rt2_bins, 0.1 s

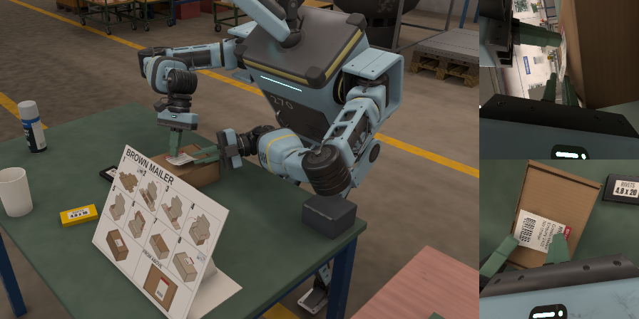R 518 -110 82, 34 18 -92, 45 -89 -1, 0. L 494 -28 88, 90 -42 -13, 4 37 -93, 12. Base. Camera 1153 882 727, -58 -64 -50, -74 67 0

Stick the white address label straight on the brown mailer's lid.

0 128 128 128 128 128 128 255 128 132 129 128 128 128 227 128 128 128
